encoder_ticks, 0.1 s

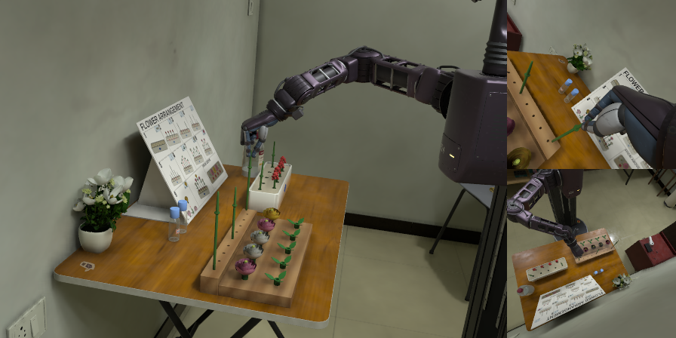R joints 101 60 -112 108 57 -48 56, 550 -221 210, 9 1 -100, 99 15 9, 0, tips 13 32 105, 14 45 106, 6 36 58, -8 34 51, -18 34 46. Torso joints 570. Base. Camera 559 1144 616, -1 -95 -31, -100 -1 7
3203,2729,778,3282,2700,1504,2683,0,13,32,105,14,45,106,6,36,58,-8,34,51,-18,34,46,570,0,0,2048

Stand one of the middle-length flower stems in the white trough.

3260,2763,792,3258,2806,1485,2570,0,14,39,103,14,39,104,6,36,58,-9,34,51,-18,34,46,571,0,0,2048
